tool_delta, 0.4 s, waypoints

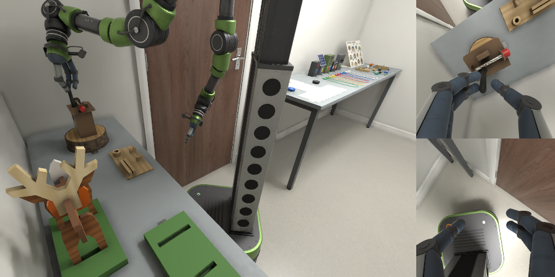R -84 660 1084, -32 95 -2, 16 7 98, 70, tips 0 -44 145, 12 43 146, -12 43 146. L -497 268 765, 0 100 0, 9 0 -100, 18, tips 0 18 146, 12 -17 147, -12 -17 147. Base. Camera 1312, 3 52 85, 100 -5 0

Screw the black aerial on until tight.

R500500500500500500501t500500500i500500500m500500500 L501498500500500501487t500492500i500508500m500502500 B500500500
